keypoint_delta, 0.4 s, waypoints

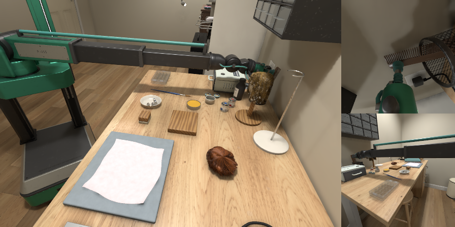R 473 307 770, 98 16 -9, -15 98 9, 40. Camera 1190, 2 58 81, 100 -3 0

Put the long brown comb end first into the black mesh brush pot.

R444470505501520499492518500
